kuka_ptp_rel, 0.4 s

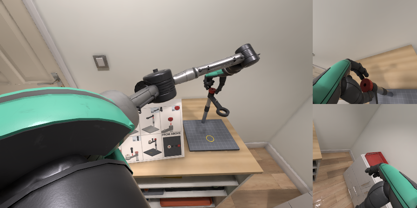R joints 32 94 -2 132 86 -80 43, 386 -299 388, 0 0 -100, 100 0 0, 96, tips 15 -12 123, 21 106 124, 4 106 125, -13 107 122, -28 104 102. L joints 81 28 -64 59 33 -108 95, 631 312 263, 0 0 -100, -21 -98 0, 36, tips 15 -21 125, 23 -72 126, 6 -73 126, -10 -40 64, -22 -40 58. Torso joints 323. Base. Head 52 36. Camera 78 68 592, 47 63 -61, 78 -62 -4

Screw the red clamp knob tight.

R: PTP_REL {A1 -1.23, A2 -0.15, A3 1.35, A4 0.07, A5 -0.08, A6 -0.20, A7 0.13}
L: PTP_REL {A1 4.19, A2 -10.86, A3 1.50, A4 -21.43, A5 -2.71, A6 -2.46, A7 9.25}
L: GRIP(36.1)
L: SET_ring({ring_x 0.0, ring_y 0.1, ring_z 1.2})
L: SET_little({little_x 0.8, little_y 1.3, little_z 2.2})
